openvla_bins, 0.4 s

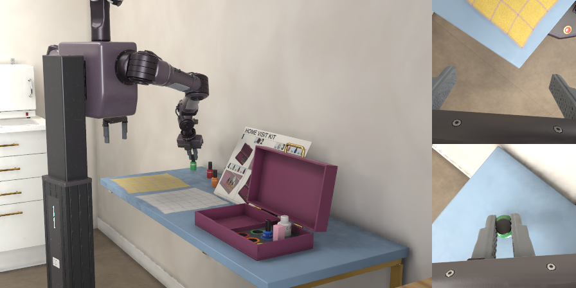R -106 60 2675, 13 76 63, 96 5 -27, 15. L -445 -25 2541, 0 98 17, -50 15 -86, 110. Base. Camera 607, 0 -98 -18

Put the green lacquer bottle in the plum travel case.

138 103 62 127 131 128 1 128 128 128 128 128 128 255 128 128 128
